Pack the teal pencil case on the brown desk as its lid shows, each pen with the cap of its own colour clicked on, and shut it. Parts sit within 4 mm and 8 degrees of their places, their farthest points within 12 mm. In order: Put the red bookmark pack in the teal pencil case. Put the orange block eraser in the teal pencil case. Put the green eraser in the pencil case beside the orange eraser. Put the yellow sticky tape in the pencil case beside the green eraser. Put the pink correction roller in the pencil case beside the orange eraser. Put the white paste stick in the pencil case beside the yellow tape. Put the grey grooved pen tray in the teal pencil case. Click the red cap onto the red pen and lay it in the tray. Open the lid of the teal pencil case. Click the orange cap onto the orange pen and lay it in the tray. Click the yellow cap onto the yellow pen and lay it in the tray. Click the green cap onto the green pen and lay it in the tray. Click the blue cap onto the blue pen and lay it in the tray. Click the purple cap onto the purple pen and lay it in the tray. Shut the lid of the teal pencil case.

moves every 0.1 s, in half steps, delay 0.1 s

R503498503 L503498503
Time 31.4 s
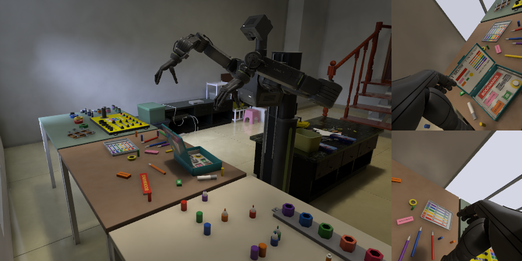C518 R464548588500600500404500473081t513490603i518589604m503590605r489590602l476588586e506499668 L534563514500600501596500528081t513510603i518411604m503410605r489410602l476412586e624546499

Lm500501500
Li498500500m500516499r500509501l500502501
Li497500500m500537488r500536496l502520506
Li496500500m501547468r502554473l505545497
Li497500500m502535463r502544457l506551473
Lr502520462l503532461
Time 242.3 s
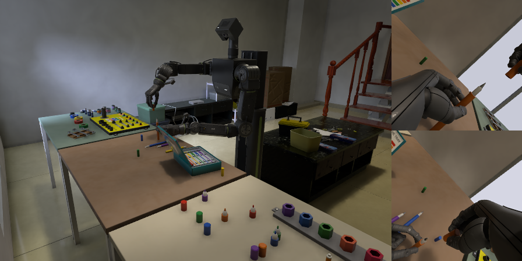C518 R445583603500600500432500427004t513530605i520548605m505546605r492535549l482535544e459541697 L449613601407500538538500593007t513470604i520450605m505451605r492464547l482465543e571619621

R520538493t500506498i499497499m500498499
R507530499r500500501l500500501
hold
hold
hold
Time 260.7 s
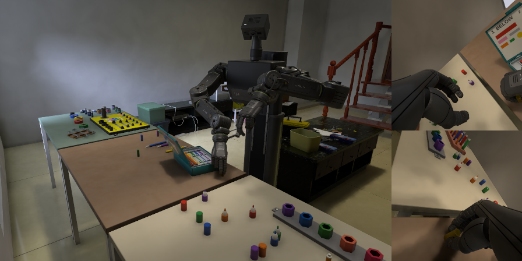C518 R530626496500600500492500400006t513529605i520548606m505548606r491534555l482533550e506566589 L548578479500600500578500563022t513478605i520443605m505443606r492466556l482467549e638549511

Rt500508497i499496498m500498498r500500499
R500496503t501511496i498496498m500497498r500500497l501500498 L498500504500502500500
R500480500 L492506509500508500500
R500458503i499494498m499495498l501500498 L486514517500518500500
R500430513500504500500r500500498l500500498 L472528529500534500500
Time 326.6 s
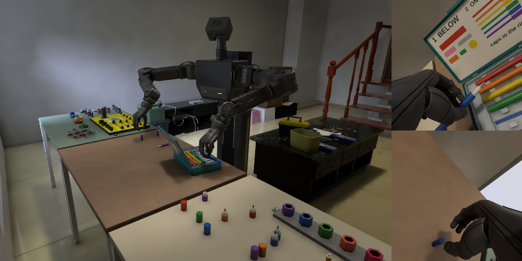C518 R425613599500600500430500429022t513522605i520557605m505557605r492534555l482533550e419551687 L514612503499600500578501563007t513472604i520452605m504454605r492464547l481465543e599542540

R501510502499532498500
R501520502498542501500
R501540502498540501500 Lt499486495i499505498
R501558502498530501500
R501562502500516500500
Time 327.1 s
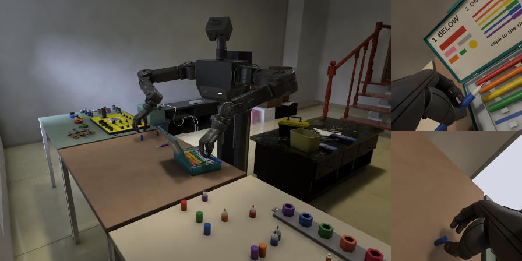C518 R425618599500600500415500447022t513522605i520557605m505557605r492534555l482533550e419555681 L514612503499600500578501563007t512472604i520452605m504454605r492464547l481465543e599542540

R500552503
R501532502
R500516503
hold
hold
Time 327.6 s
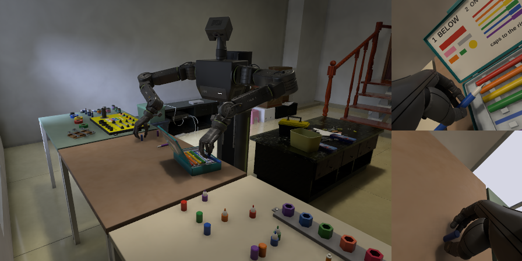C518 R425625599500600500414500449022t513522605i520557605m505557605r492534555l482533550e420559680 L514612503499600500578501563007t512472604i520452605m504454605r492464547l481465543e599542540

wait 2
Rt500505500i500496500m500495500
hold
Rt500505500i500496500m500495500
Rt500505500i500495500m500495500
Rt500505500m500495500
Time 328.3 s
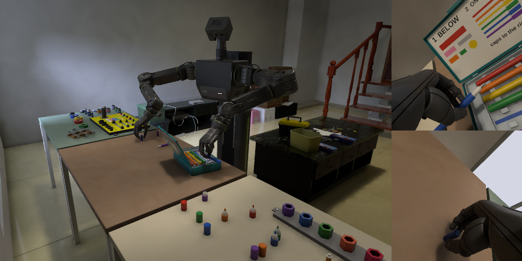C518 R425625599500600500414500449013t513527605i520552605m505551605r492534555l482533550e420559680 L514612503499600500578501563007t512472604i520452605m504454605r492464547l481465543e599542540

Rt500505500i500495500m500495500 Lm500510494
Ri500495500m500495500
Rt500503499i500499499m500499499
R501500502t500508497i499498499m500498498r500500499l500500499
Rt501510497m500498498r500500497l500500498
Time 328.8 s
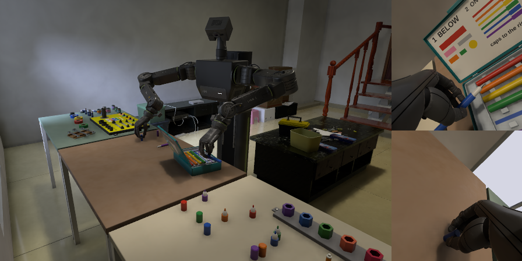C518 R425625599500600500414500449006t513529605i520549605m505547606r492534555l482533550e420559680 L514612503499600500578501563007t512472604i520452604m504454604r492464547l481465543e599542540

Ri499496499m500496498 L495498507504498502500
Rt500507498l501500498 L486496517509494508500
Rt500505498m500496499r500500498l501501498 L469492537520488517500
Rm500497499r500500498 L449484563532480528500
R500490503l500500498e499492498 L430476587541474539500
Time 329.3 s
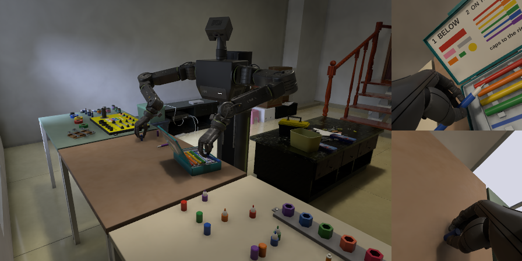C518 R425626599500600500414500449005t513531604i520549606m506547605r492534552l482534547e420559680 L511611506494600506575501566007t512473604i520452604m504454604r492464547l481465543e599542540

R500472503r500501499l500500499e497484500 L414464606546470547500
R501446502500494500500i499497499e494468508 L405458616549468553500
R506420495500484500500 L400452623548468556500t499485495i499504499m501508496
R523400478500472500500e493448498 L398452627545468559500
R547384454500462500500e494422471 L398454630544466563500
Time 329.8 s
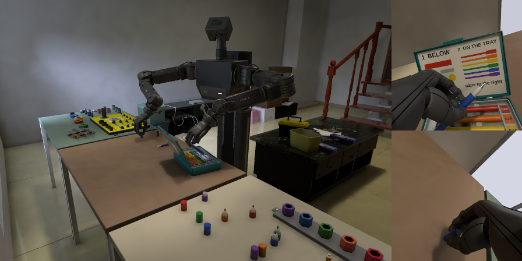C518 R425617599500600500416500446005t513530604i520549606m506547605r492535550l482534545e419553681 L492604527460587529560501580007t512473604i519452605m505454604r492464547l481465543e596547539

R570380431500456500500e497406442 L398460630542466567500
R589380413500454500500e506396415 L401468625541464573500
R597386404500454500500e516404405 L406480618538462578500
R603390398500456500500i500496498e523418398 L415496610536462582500e441694567
R606402396500454500500i500496499e530436397 L429520593532462583500e450724614
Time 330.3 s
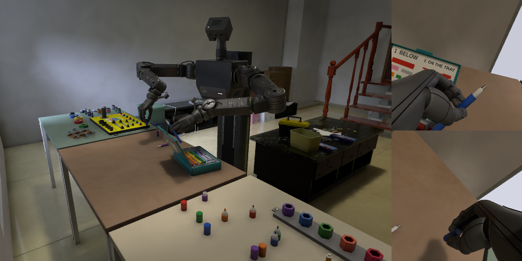C518 R439595584500600500435500424005t513530604i520549606m506547605r492535550l482534545e420535667 L471597551421551534540501592007t512473604i519453605m506454605r492464547l481465543e586571542

R608414396500452500500t500507498r500500499e536452398 L448546571527462580500e469740669
R599440404499448498500t500506499e535472412 L471568543522464568500e486718702
R582478424499448498500t500507498e526502432 L493580522515470551500e498668700
R556512449497456500500i499496498l500500499e515526456 L502582509508480530500e501614670
R529536475t500508497l500501499 L505574503e500572632
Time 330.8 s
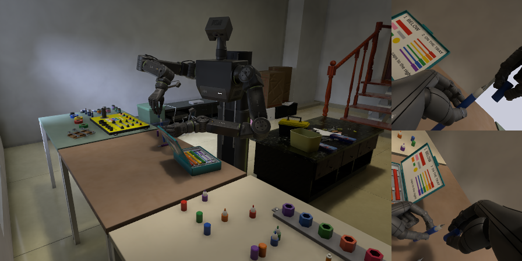C518 R458582565500600501463501407005t513531605i520549606m506547605r492535550l482534545e426530650 L461604562402504520520500598007t512473604i519453605m506454605r492464547l481465543e582609574

R511538491m499497499r500501499 L503556503e496544590
R502528499t500506498i499496499 L503534503
Rt500505499
Rm500498499r500500501 Lt501484495i500503499
Rl500499501
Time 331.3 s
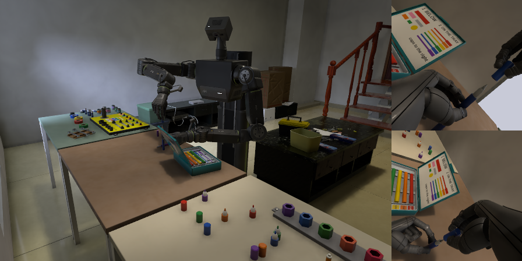C518 R460588563500600500472500404005t513530605i520549605m505547605r492536549l482535544e426534649 L462613562401500517517500599007t512473604i519453605m506454605r492464547l481465543e582614586

Ri499497499r500499501
hold
R500504503497500500500 L500500500498500501500
R497514503494500500500 L500500500497500503500e494508518
R497522503493500501500 L499502498494500502500e492510525
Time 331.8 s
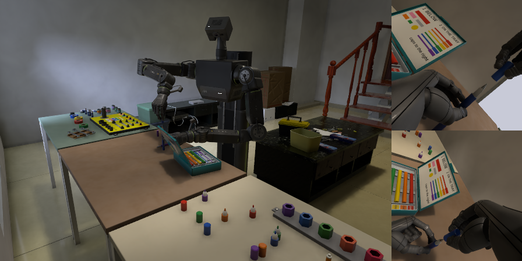C518 R460588563500600499472499404005t513530605i520549605m505547605r492535550l482534545e426535650 L462613562401500517517500599007t512472605i520453605m506454605r492464547l481465543e582615586

R498528501 L500502500e494508521
R498528501 Le496504511
R501528502
R501528502
R501526502
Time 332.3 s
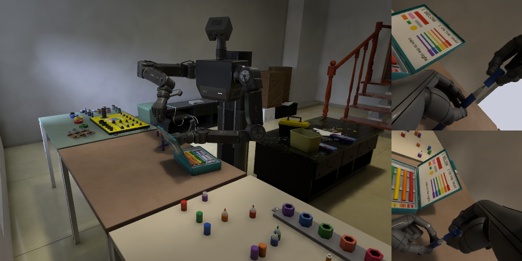C518 R460594563500600496472496404005t513530605i520549605m505547605r492535550l482534545e425538650 L461613562401500517517502599007t512472605i520453605m506454605r492464547l481465543e581616589

R501524502
R501520502
R501516502
hold
hold
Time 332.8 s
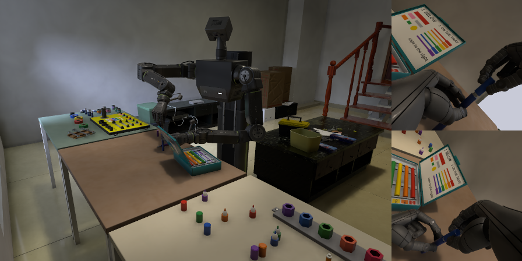C518 R460598563500600496472496404005t513530605i520549605m505547605r492535550l482534545e425541650 L461613562401500517516502599007t512472605i520453605m506454605r492464547l481465543e581616589

hold
hold
Rt500504499
Rt500501500i500499500m500499500
Rt500499500i500501500m500501500
Rt500499500i500502500m500502500
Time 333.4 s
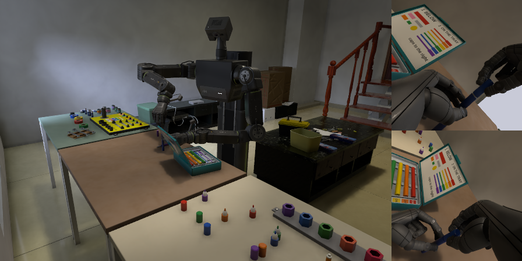C518 R460599563500600496472496404006t513529605i520549606m505547606r492535550l482534545e425541650 L461613562401500517516502599007t512472605i520453605m506454605r492464547l481465543e581616589

Rt500498500i500502500m500502500
Rt500498500i500503500m500503500
Rt500495500i500505500m500506500r500500501l500500501
Rt500492500i500508500m500509500r500500502
Ri500506500l500500501
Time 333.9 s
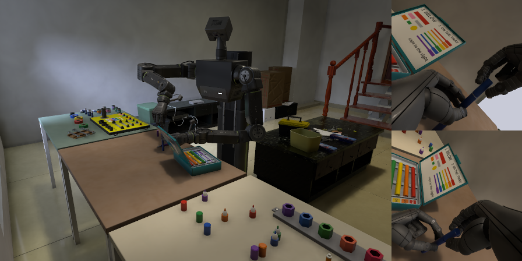C518 R460599563500600496472496404015t513525605i520554606m505552605r492535550l482534546e425541650 L461613562401500517516502599007t512472605i520453605m506454605r492464547l481465543e581616589

Rr500500502l500500501 Lt502484494i499502499m498509495
Rl500500501
Rr500500502l500500501
Rl500500501 Lt500485495i499505499
Rr500499503l501499503
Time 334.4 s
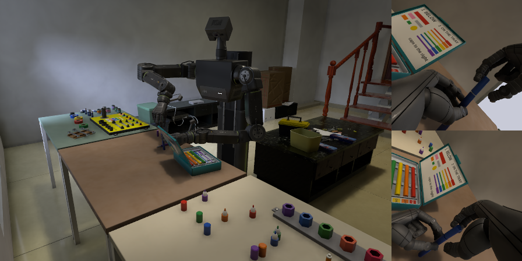C518 R460599563500600496472496404026t513520605i520559606m505558605r492535553l481534547e425541650 L461613562401500517516502599007t514472604i519451605m504454604r492464547l481465543e581616589

R501496502
R501484502
R501470502
R500458494502498499500
R498456489504498499500
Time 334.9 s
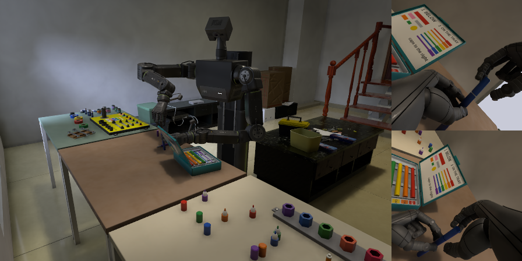C518 R460596563500600496472496404026t512520605i520559606m505558605r492534556l482533550e425539650 L461613562401500517516502599007t513472605i519451605m504454604r492464547l481465543e581616589

R496466477509500498500
R495480470510500499500 Lt499485495m500508496
R495494473509500498500
R497506481
R499514493e505502490
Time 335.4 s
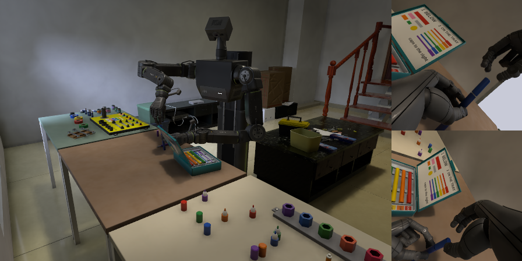C518 R459591558501600502472502404026t512520605i520559606m505558605r492534556l482533550e427537646 L461613562401500516516502599007t513472605i519452605m504454604r492464547l481465543e581616589

R500518497
R500518500
R501518502
R501518502
R501518502 Lt498485495
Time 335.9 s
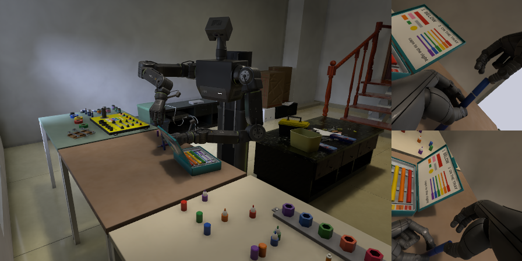C518 R458595558501600502472502404026t513520605i520559606m505558605r492534556l482533550e428538645 L461613562401500516516502599007t513472605i519452605m504454604r492464547l481465543e581616589

R501512502
hold
hold
Rt500501499
hold
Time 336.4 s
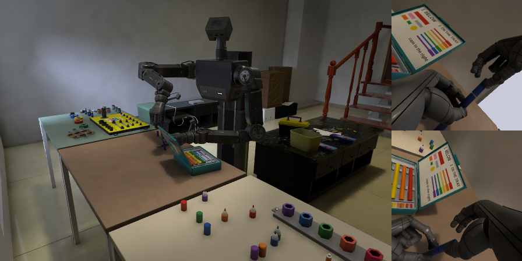C518 R458597558501600502472502404026t513520605i520559606m505558605r492534556l482533550e428539645 L461613562401500516516502599007t512472605i519452605m504454604r492464547l481465543e581616589

hold
R501486502 Li500505498m500507497
R501476502
R501466502
R501464502
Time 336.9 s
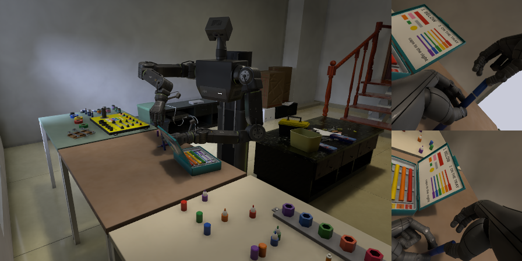C518 R458594558501600502472502404026t513520604i520559606m505558605r492534556l482533550e428538645 L461613562401500517516502599007t512472605i520452605m505454605r492464547l481465543e581616589

R501472502
hold
hold
hold
hold
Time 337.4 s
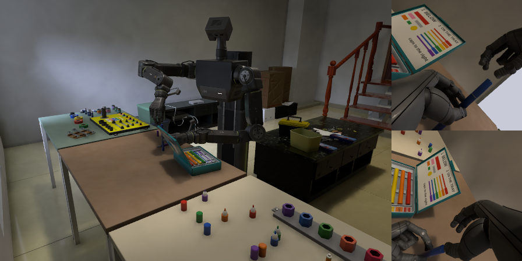C518 R458591558501600502472502404026t513520604i520559606m505558605r492534556l482533550e428536645 L461613562401500517516502599007t511472605i520452605m505453605r492464547l481465543e581616589

R501500502
R503502503501500502500 L501498502498500501500e496504514
Le494506521
R503502503
R503502503 L501498504e494506524
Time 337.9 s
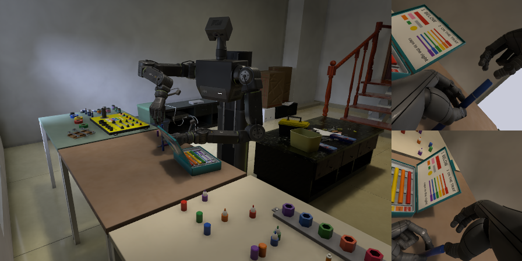C518 R458591558501600502472503404026t513520604i520559606m505558605r492534556l482533550e428536645 L461613562401499517517503599007t511472605i520452605m505453605r492464547l481465543e581616591

R503504503 L503498503497500500500e494506524
Le496506520
R501504502
R501508502
R501512502
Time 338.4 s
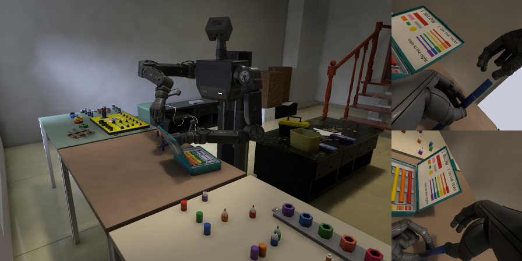C518 R459592558501600503472503404026t513520604i520559606m505558605r492534556l482533550e428537645 L462613562401500517517504599007t511472605i520452605m505453605r492464547l481465543e581617594

R501516502
R501518502 Lt501485495i499504499m500509496
R500518503
R500522503t499499501
R500522503t499499501
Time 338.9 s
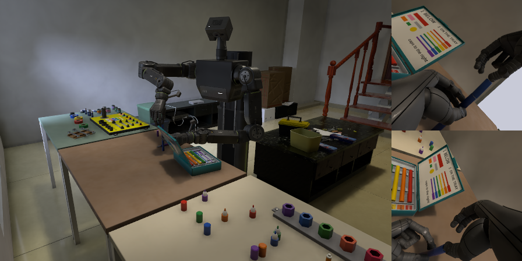C518 R459594558501600503472503404025t513521604i520559606m505558605r492534556l482533550e428538645 L462613562401500517517504599006t511472604i520452605m505453605r492464547l481465543e581617595

R498522501
Rt499498501
hold
hold
R500506503
R500488503t498497502e500486503
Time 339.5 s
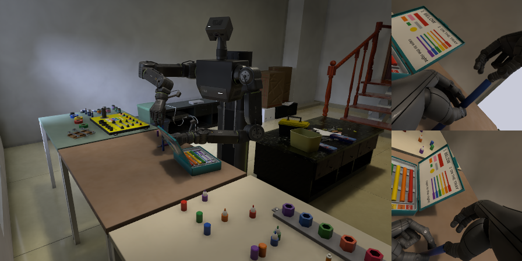C518 R459594558501600503472504404025t513521604i520559606m505558605r492534556l482533550e428538644 L462613562401500517517504599006t511472604i520452605m505453605r492464547l481465543e580617594

R501464502
R501440502498502501500 L498496501
R494420508498506501500t501500500 L500478503
R477414517498512501500t501502499 L500458503499502498500e503488466
R445430534498516501500 L504442499494510484500e518458392
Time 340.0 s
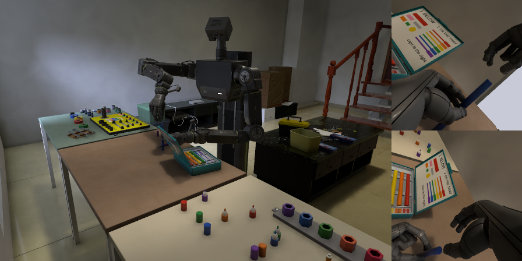C518 R458584559500600503470503405027t512519605i520559606m505558605r492534556l482533550e428532646 L461611562401500517517504599006t512472605i520452605m505453605r492464547l481465543e581617592

R412450552497518500500 L512440490487518464500e530416326
R386472569497520500500 L535444473476528444500t502486495i499504498m499510494e546364278
R369488578498520501500 L560456456468536430500e559318278
R363498583498520501500 L587468438460538423500e574290310
R362502585498518501500 L608476423455540423500e582278356
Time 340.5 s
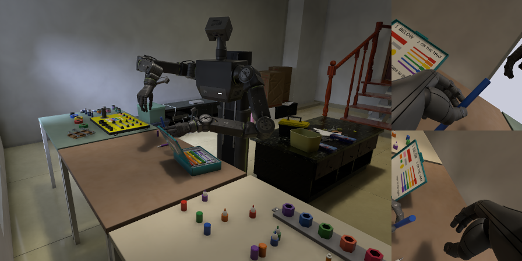C518 R436578570501600501458501409026t512520605i520559606m505558605r492534556l482533550e421530663 L468601557411535531536510593006t513472605i519452605m505454604r492464547l481465543e589593556

R372502578498516501500 L621486411449538428500t500485495m500508496e588286403
R387500571498514501500 L630494406444540432500
R411496556501512502500 L630506406439538439500
R436494542501510502500 L626514410436540441500
R463494524 L612526419432540448500
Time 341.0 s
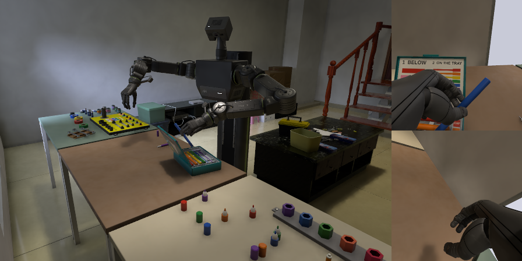C518 R415578583500600500449500414026t512520605i520559606m505558605r492534556l482533550e419533679 L493603540446580527564519574006t513472605i519452605m506454604r492464547l481465543e606558544

R482496513 L597534432430540452500
L573542450432536461500
L550546470437532467500
L528548486452524478500
L512544495469516485500
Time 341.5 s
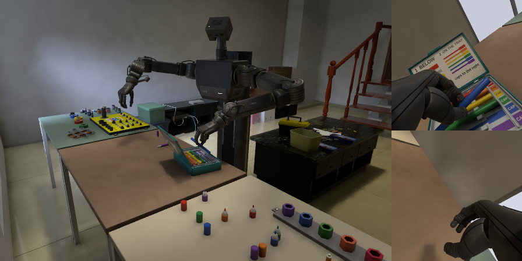C518 R413577584500600501448500414026t512520605i520559606m505558605r492534556l482533550e419533680 L508611529472596497585526547006t513472605i519452605m506454604r492464547l481465543e611552546

L503532500
L500516503492504497500
hold
hold
hold
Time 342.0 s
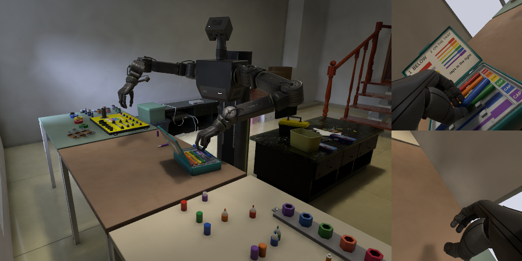C518 R413577584500600501448500414026t512520605i520559606m505558605r492534556l482533550e419533680 L508615529475596491587526541006t513472605i519452605m506454604r492464547l481465543e610554546

hold
L501504502500506500500
L501508502500510500500t499485495
L501518502500514500500
L501526502498514501500
L503530503
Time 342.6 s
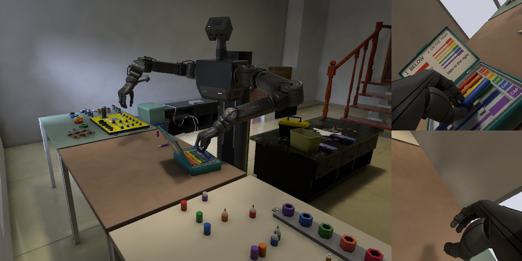C518 R413578584500600501448500414026t512520605i520559606m505558605r492534556l482533550e419533680 L508618529475596493590526536006t513472605i519452605m506454604r492464547l481465543e610554545

L503528503
L501518502500502500500
hold
hold
hold
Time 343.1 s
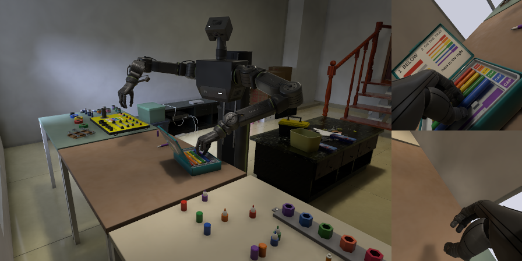C518 R413578584500600501448500414026t512520605i520559606m505558605r492534556l482533550e419533680 L508621529474596493590526534006t513472605i519452605m506454604r492464547l481465543e609556545

hold
Rt500503499i500498499m500498499 Lt499492497i500502499m499504498
Rt501510498i499495499m500495499r500500498l500500499 Lt499500500i500501500m500501500
Rt500503500i500498500m500498500r500500499l500501500 Lt500501500i500499500m500499500
Rt501509498i499496499m500496499r500500498l500500499 Lt500501500i500498500m500498500
Rt500496501i500501501m500501501r500500501l500500501 Lt500501500i500497500m500497500
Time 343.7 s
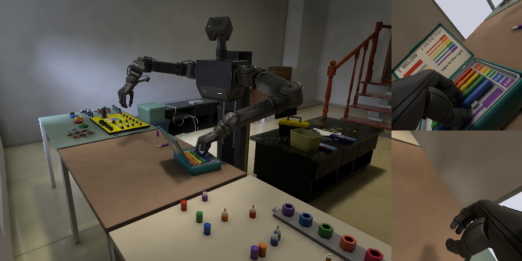C518 R413578584500600501448500414016t513527604i520555605m505555605r492534555l482533550e419533680 L508621529474596493590526534010t513474605i520451605m506453605r492464547l481465543e609556545

Lt500502500i500497500m500497500
Lt500503500m500497500
Rm500501500 Lt500502500i500498500m500496500r500502502l500501503
Li500498500m500496500r500502503
Lt500499500r500502504l501501505
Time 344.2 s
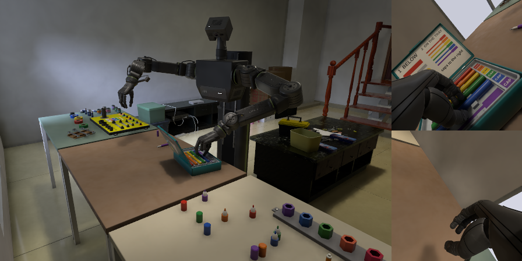C518 R413578584500600501448500414021t513523605i519557606m505556605r492534556l482533550e419533680 L508621529474596493590526534017t512477605i520447605m506448604r492466549l481466545e609556545

R509502498 L500490503m500498501r500502503
R521508490500498500500 L500478503r500500502l501501502
R544518478500496500500 L501462504500498500500r500500502l500500501
R571528466500492500500e502504459 L504448505502494499500i500499501l500500501
R594538453500490500500e504506441 L497448500500482497500r500500502l500500501
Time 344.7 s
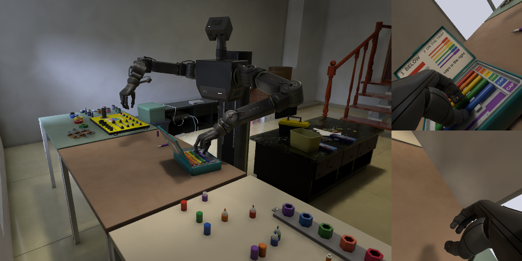C518 R418580581500600501450501414021t513523605i519556606m505556605r492534556l482533550e419533677 L508617529475596493590526534017t512476605i520446605m506446605r492467553l482467548e610554545

R616546442499488498500e509506421 L488462489503464495500l500500501e482494489
R630552433497486500500e516510405 L477480480502450493500r500500502l500500501
R637556429497484500500 L471494475503444492500
R640558430500484500500 L472500477503450495500
R641558431500484500500 L478502484502460496500
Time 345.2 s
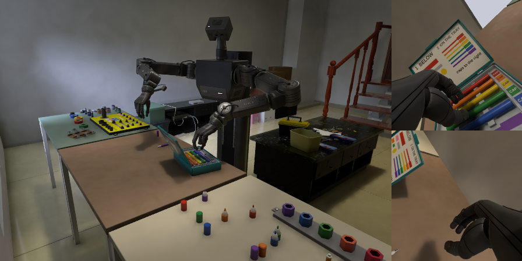C518 R442590569500600500458500409021t513523605i519556606m505556605r492534556l482533550e422535659 L505613526482598489578521559018t512476605i520445606m506446605r492467555l482467550e604555543

R643556430499484498500 L487500490500474497500
R643556430499484498500e554532388
R635554434499484498500
R624550438499486498500 L498498501500498500500
R602540449497490500500
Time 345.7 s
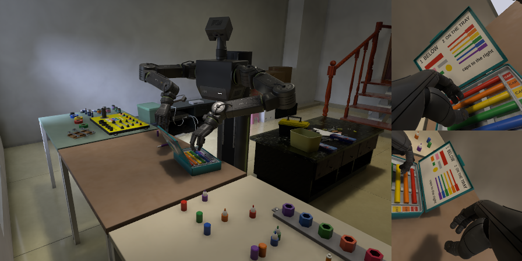C518 R469601555500600501468501405021t513523605i519556606m505556605r492534556l482533550e432542637 L503613524484598487571520568018t512476605i520445606m506446605r492467555l482467550e600556541

R578530462497492500500 L500498503
R551518477
hold
hold
R503500500
